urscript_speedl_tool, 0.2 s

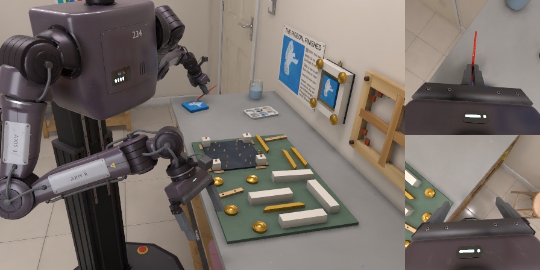R 12 580 650, 41 87 -28, -56 0 -83, 110. L 21 666 1716, 38 86 34, 66 0 -75, 5. Base. Camera 725, 0 47 88, 100 -1 0

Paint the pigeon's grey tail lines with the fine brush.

speedl(in_tool([0.000, 0.000, 0.000, 0.00, 0.00, 0.00]), a=5) # right
rq_move(0) # right
speedl(in_tool([0.020, 0.038, 0.021, 0.00, 0.00, 0.00]), a=5) # left
rq_move(240) # left
set_base([0.000, 0.000, 0.00])
